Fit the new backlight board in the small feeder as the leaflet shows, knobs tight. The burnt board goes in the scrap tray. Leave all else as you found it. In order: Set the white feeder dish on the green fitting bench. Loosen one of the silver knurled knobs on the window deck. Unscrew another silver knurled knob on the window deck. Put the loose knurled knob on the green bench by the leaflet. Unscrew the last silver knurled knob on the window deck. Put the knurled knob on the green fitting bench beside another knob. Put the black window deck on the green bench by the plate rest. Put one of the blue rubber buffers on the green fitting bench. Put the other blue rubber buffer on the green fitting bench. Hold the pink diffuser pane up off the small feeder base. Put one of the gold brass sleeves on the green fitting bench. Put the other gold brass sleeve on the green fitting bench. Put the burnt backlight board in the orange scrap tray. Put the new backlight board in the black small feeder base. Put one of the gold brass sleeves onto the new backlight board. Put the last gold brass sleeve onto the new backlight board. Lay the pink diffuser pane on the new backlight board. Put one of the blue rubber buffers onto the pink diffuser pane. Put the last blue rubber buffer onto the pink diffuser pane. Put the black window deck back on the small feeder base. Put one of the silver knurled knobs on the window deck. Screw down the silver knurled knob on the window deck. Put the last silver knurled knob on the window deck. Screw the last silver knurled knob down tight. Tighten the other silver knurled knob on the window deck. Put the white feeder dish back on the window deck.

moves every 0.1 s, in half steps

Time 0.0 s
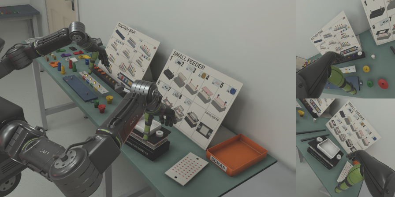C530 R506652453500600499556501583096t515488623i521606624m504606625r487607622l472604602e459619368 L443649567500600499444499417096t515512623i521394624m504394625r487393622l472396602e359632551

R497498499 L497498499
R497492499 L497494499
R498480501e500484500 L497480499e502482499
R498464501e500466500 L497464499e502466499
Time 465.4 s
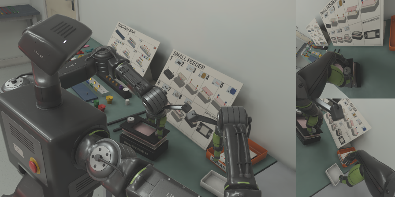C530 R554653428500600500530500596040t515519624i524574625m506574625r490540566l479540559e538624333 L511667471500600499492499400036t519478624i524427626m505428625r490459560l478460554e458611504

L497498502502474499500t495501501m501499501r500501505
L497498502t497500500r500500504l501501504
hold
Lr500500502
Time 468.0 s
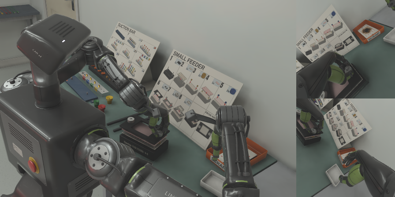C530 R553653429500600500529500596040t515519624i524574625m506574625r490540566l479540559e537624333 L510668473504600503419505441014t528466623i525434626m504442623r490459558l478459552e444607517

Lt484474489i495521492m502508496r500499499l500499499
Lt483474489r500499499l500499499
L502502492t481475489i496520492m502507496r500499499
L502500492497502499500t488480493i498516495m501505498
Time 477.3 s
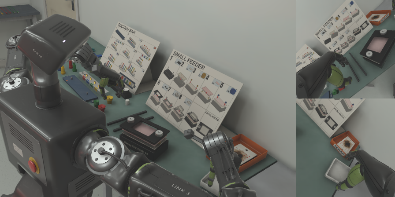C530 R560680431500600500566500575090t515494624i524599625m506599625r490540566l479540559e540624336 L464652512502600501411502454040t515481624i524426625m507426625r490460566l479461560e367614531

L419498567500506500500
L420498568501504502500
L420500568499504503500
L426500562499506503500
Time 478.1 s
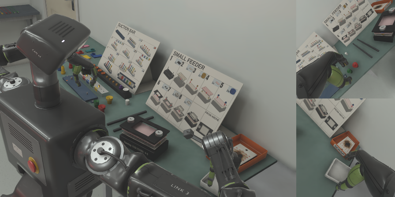C530 R560679431500600500566500575090t515494624i524599625m506599625r490540566l479540559e540624336 L432653538500600499408500461040t515481624i524426625m507426625r490460566l479461560e338623513

L493498507
hold
hold
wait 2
R500500500 L501500502
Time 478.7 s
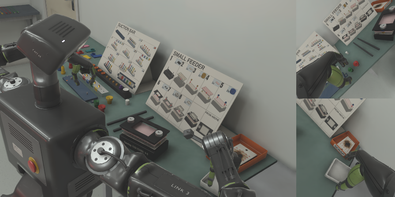C530 R560679431500600500566500575090t515494624i524599625m506599625r490540566l479540559e540624336 L431653539500600500408500461040t515481624i524426625m507426625r490460566l479461560e338624512

R503500501
hold
R502500499
hold
hold
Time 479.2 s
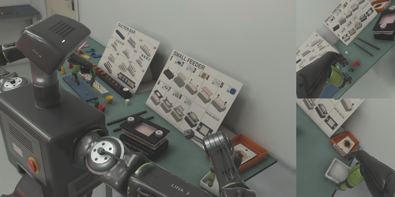C530 R560680431500600500566500575090t515494624i524599625m506599625r490540566l479540559e540624336 L431653539500600500408500461040t515481624i524426625m507426625r490460566l479461560e338624512

hold
Rt500499500i499501500m500501500r500500502l500499501
Rt500497500i498504500m499503500r500500519l501497508
Rt501495499i498506499m499506500r498514543l500503531
Rt501495499i498505499m498506500r497551552l496531547
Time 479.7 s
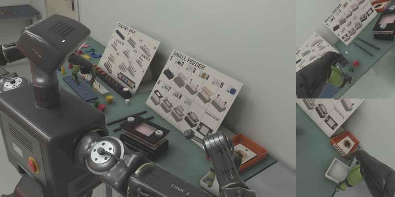C530 R560680431500600500566500575096t515491624i522604625m505603625r489545600l480537582e540624336 L431653539500600500408500461040t515481624i524426625m507426625r490460566l479461560e338624512

Rr496564534l492562534
Rm499502500r500545511l491558511
Rr501522498l498531495
Rr501509498l500512494
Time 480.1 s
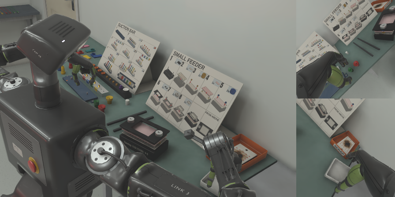C530 R560680431500600500566500575096t515488623i521606624m504606625r488603622l472598605e540624336 L431653539500600500408500461040t515481624i524426625m507426625r490460566l479461560e338624512

R498502501t500504501i500493501m500495500r500498499l501501500
R496510500r500496500
R496520500t500506501m500495500r500495500
R497526499t500508502i500497501m500499501
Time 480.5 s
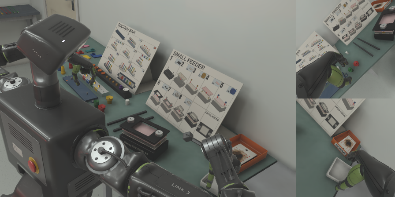C530 R560682431500600500566500575093t516493624i521599625m504601625r488601622l472599605e540624336 L431653539500600500408500461040t515481624i524426625m507426625r490460566l479461560e338624512

R499530498t499502500i500500501m500499500r500499500l500502499
R500528500m500498500l500501500
R500520500i500500499
R500510500t500499500l500499501
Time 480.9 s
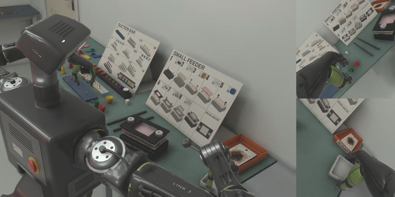C530 R559688431500600500566500575089t515495624i521598626m504599625r488600622l472599605e541624337 L431653539500600500408500461040t515481624i524426625m507426625r490460566l479461560e338624512

R500502500
Ri500501500
hold
Rt500504500i500494500m500495500r500495500l500498501
Ri500494500
Rt500504500i500495500m500495500r500495500
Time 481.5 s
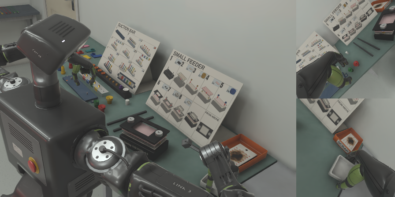C530 R559688431500600500566500575082t515498625i521594625m504595625r488596622l472598606e541624337 L431653539500600500408500461040t515481624i524426625m507426625r490460566l479461560e338624512

Rt500503500i500494500m500495500r500495500l500498501
Rt500503500m500495500r500495500
Rt500503500i500495500m500495500r500495500l501497501
Rt500499500i500499500m500495500r500495500l501496502
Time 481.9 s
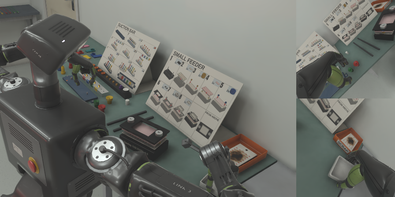C530 R559688431500600500566500575074t515500625i521589625m504590625r488590622l472595607e541624337 L431653539500600500408500461040t515481624i524426625m507426625r490460566l479461560e338624512

Ri500499500m500500499r500494500l500496502
Rt500508501i500496501m500499500l500492502
Rt501515501i500492500m500498500r500498500l500493501
Rt501520500i500491500m500496500r500498500l500496500
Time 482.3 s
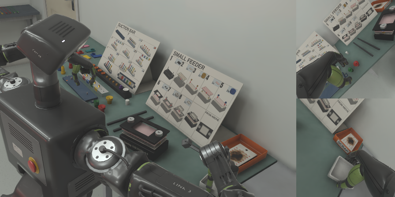C530 R559688431500600500566500575073t515500625i521587626m504588625r488587622l473585610e541624337 L431653539500600500408500461040t515481624i524426625m507426625r490460566l479461560e338624512

Rt500518500i500491500r500497500l499501499
Ri500490500m500496500l499502498
R500498500
R500496500
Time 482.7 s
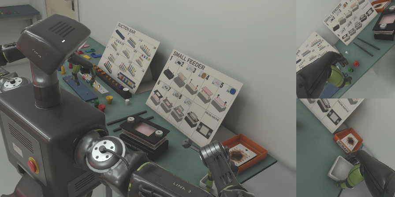C530 R559688431500600500566500575072t516501625i521587626m504588625r487587622l473584610e541624337 L431653539500600500408500461040t515481624i524426625m507426625r490460566l479461560e338624512

R500494500t499517500
R500488500
R500480500
R500468500
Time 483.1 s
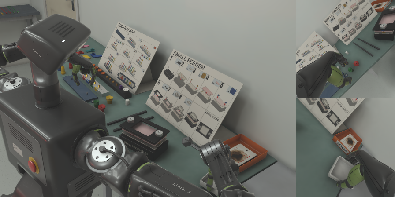C530 R559687431500600500566500575072t515501625i521587626m504588625r487588622l472585609e541624337 L431653539500600500408500461040t515481624i524426625m507426625r490460566l479461560e338624512

R498450501
R495432503
R489414509
R478408518500498500500
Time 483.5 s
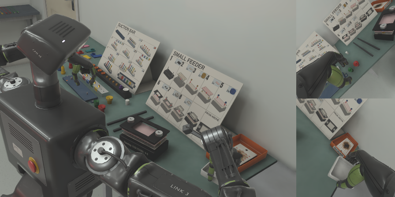C530 R559672432500600500566500575072t515501625i521587626m504588625r487588622l472585609e540623336 L431653539500600500408500461040t515481624i524426625m507426625r490460566l479461560e338624512

R459416532
R442436547
R428464559500498500500
R421488566498496501500
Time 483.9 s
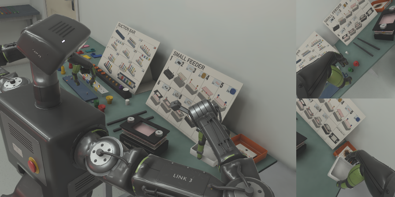C530 R547659441500600501565499576072t515501625i521587626m504588625r487587622l472585609e546614347 L431653539500600500408500461040t515481624i524426625m507426625r490460566l479461560e338624512

R419500567
R417500568501498502500
R417498568501496502500
R417498568 L502498499
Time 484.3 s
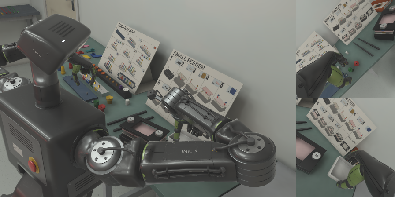C530 R529659456500600500564500577072t515501625i521587626m504588625r487587622l472585609e551603370 L431653539500600500408500461040t515481624i524426625m507426625r490460566l479461560e338624512

R417498568500498500500e497454624
R416498566502496499500e483458625
R418498565e474466622
R420500564501498502500e468476616
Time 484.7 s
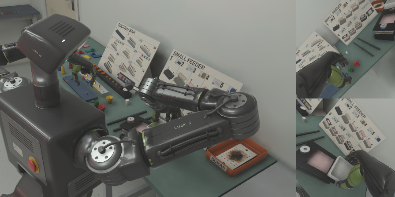C530 R514659469500600500562500578072t515501625i521587626m504588625r487587622l472585609e549595397 L431653539500600500408500461040t515481624i524426625m507426625r490460566l479461560e338623513

R425500558501498502500e462486606
R436502549500498500500e464490586
R456506535e472498562
R473508521501498502500e483502537
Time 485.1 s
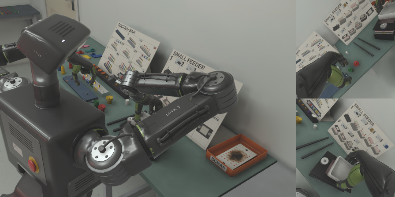C530 R498660482500600500561500579072t515501625i521587626m504588625r487587622l472585609e541592416 L431653539500600500408500461040t515481624i524426625m507426625r490460566l479461560e338624513

R490506506
R499500498
hold
hold
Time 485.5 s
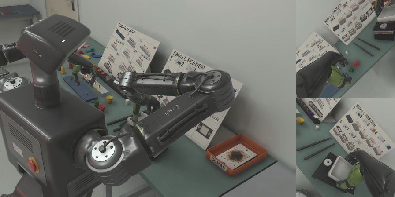C530 R496661483500600500561500580072t515501625i521587626m504588625r487587622l472585609e541593417 L431653539500600500408500461040t515481624i524426625m507426625r490460566l479461560e338624513

hold
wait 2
R502498496
hold
hold
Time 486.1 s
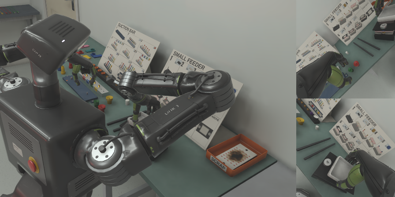C530 R496661483500600500561500580072t515501625i521587626m504588625r487587622l472585609e541593417 L431653539500600500408500461040t515481624i524426625m507426625r490460566l479461560e338624513

R504502500502496499500
R509506504502492499500
R508508502
R504506500502498499500
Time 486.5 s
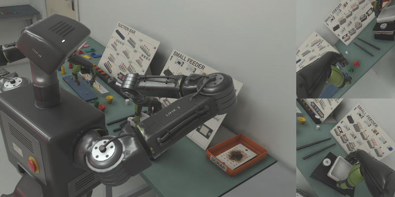C530 R498663484500600501558499582072t515501625i521587626m504588625r487587622l472585609e542594416 L431653539500600500408500461040t515481624i524426625m507426625r490460566l479461560e338624513

R501506497
R499508498
R499508498
R501506497
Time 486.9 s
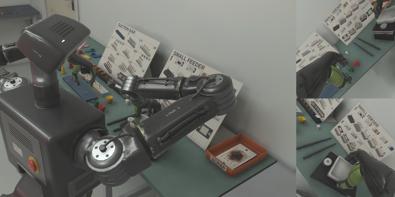C530 R498664484501600501557498582072t515501625i521587626m504588625r487587622l472585609e542595417 L431653539500600500408500461040t515481624i524426625m507426625r490460566l479461560e338624513

R502508496
R502510496 L501498497
R502510496
hold
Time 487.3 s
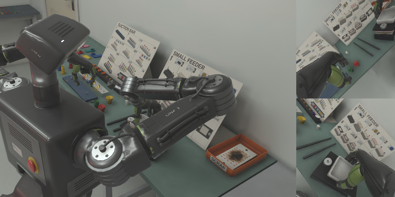C530 R498665484501600502557498582071t515501625i521587625m504587625r487587622l472585609e542596417 L431653539500600500408500461040t515481624i524426625m507426625r490460566l479461560e338624513

hold
R501504497
R500502496
R498502497
hold
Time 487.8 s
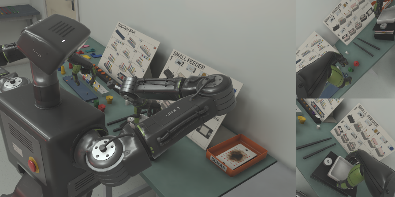C530 R497665484501600502558498582071t515501625i521587625m504588625r487587622l472585609e542596417 L431653539500600500408500461040t515481624i524426625m507426625r490460566l479461560e338624513

R499502498
R500502500
R502502499
R503502501
R506502499
R507502496
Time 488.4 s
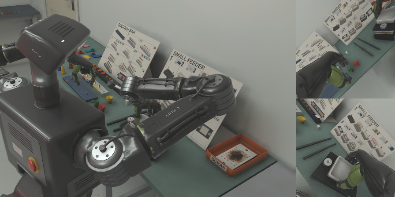C530 R498665484501600502557498582071t515501625i521587625m504587625r487587622l472585609e542596417 L431653539500600500408500461040t515481624i524426625m507426625r490460566l479461560e338624513

R505502492498500501500
R502504492
R500504493
R499502494t498517500i498490500m500496499r501497500
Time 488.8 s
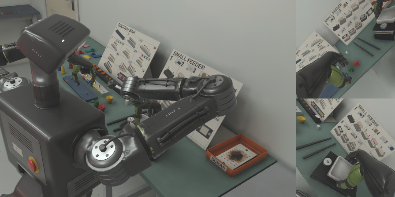C530 R498665484501600502557498582071t516502625i521587625m504588625r487587622l472585609e542596417 L431653539500600500408500461040t515481624i524426625m507426625r490460566l479461560e338624513

hold
R501504497
hold
R502508496
hold
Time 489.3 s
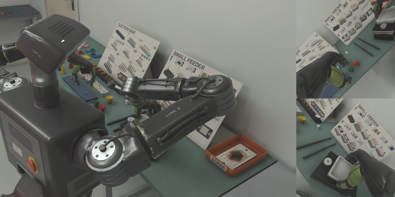C530 R498665484501600502557498582071t515501625i520587625m504587625r488587622l472585609e542596417 L431653539500600500408500461040t515481624i524426625m507426625r490460566l479461560e338624513

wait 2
R501504497
R498502497
R495502496
R493502497
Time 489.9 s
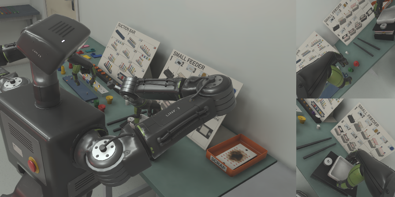C530 R497665484501600502558498582071t515501625i520587625m504588625r488587622l472585609e542596418 L431653539500600500408500461040t515481624i524426625m507426625r490460566l479461560e338624513

R497502499
R502498503
R505498504
R507498503
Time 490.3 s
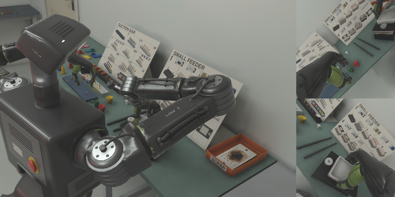C530 R497665484500600501558499582071t514501624i520587626m504587625r488586622l472585609e542596418 L431653539500600500408500461040t515481624i524426625m507426625r490460566l479461560e338624513

R509498499
R511498495
R510498494t499519500i501492500m501498500
R506498491
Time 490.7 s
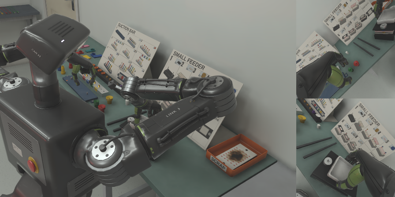C530 R498666484500600501557499582071t516500624i520587626m504587625r488586622l472585609e543597417 L431653539500600500408500461040t515481624i524426625m507426625r490460566l479461560e338624512

R500498493
R497498495t496518501i500490500m500497500r499497500e494490506
R499498498
R503498501
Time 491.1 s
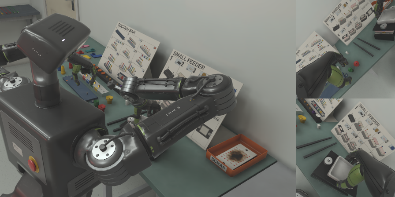C530 R497665483500600501557499582072t515501625i521588626m505588625r488587622l472585609e542595417 L431653539500600500408500461040t515481624i524426625m507426625r490460566l479461560e338623513

R504502500
hold
R503502498
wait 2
R503502498
R503504498
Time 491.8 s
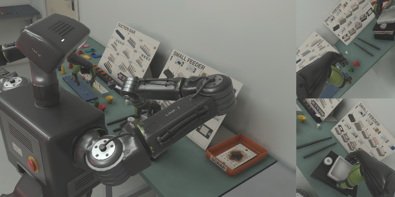C530 R498666484500600501558499582072t515501625i521587626m505587625r488586622l472585609e542596417 L431653539500600500408500461040t515481624i524426625m507426625r490460566l479461560e338623512

hold
hold
Rt498514500i500493500r500498500
Rt499505500i500498500m500499500r500499500
Rt500499500i500501500m500501500r500501500l500501500
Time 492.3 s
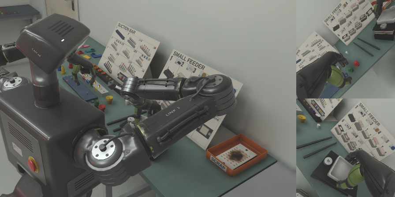C530 R498666484500600501558500582072t515500625i521587626m505587625r488587622l472585609e542596418 L431653539500600500408500461040t515481624i524426625m507426625r490460566l479461560e338623512

Rt500497500i500503500m500504500r500503500l500503500
R501500497t500496500i500505500m500506500r500506500l501503500
Rt500493500i500510500m500510500r500512500l500511497
Rt500496500l500510497
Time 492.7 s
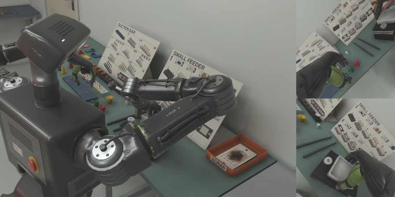C530 R498666484500600501558499582085t515495624i521594626m505594625r488594622l473591608e542596418 L431653539500600500408500461040t515481624i524426625m507426625r490460566l479461560e338623513

Rt500501500
R501494497t500502500l500504498
R501482497l500502499
R502468496
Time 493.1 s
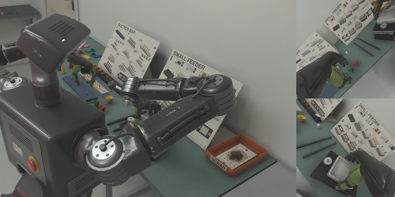C530 R498666484500600501557499582089t515495624i521599626m505599625r488599622l472598606e542595417 L431653539500600500408500461040t515481624i524426625m507426625r490460566l479461560e338623512

R512448488500498500500
R525438473500496500500
R550452448500492500500e528488408
R569474429500488500500e538510378
